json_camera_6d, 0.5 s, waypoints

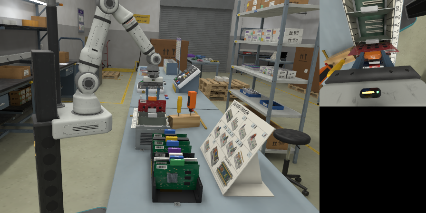R -42 -52 1547, -4 97 26, -100 -3 -6, 49. Base. Camera 549, 5 -97 -26
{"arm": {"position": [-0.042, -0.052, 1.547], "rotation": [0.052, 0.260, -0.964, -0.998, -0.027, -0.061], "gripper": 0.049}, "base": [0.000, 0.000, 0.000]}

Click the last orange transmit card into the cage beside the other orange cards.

{"arm": {"position": [-0.045, 0.004, 1.561], "rotation": [0.047, 0.260, -0.964, -0.998, -0.030, -0.057], "gripper": 0.040}, "base": [0.000, 0.000, 0.000]}
